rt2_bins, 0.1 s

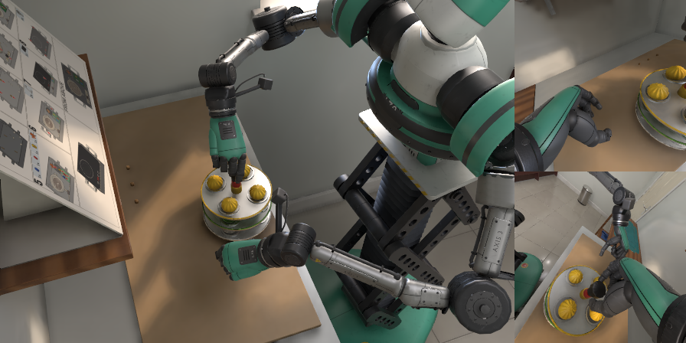R 395 -133 192, 1 -1 -100, 24 97 -1, 24, tips 16 20 124, 15 73 125, 7 44 68, -10 40 60, -22 40 55. L 469 29 112, -13 -40 -91, -95 31 0, 28, tips 15 -17 124, 15 -76 125, 6 -44 74, -10 -40 66, -21 -39 59. Base. Camera 718 609 1152, -29 -57 -77, -89 45 0

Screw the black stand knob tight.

0 128 128 128 127 129 169 192 128 128 128 128 128 128 127 128 129 128 128 128 128 128 129 128 128 128 128 128 128 183 128 128 128 128 128 128 128 128 128 128 128 128 128 128 128 128 128 128
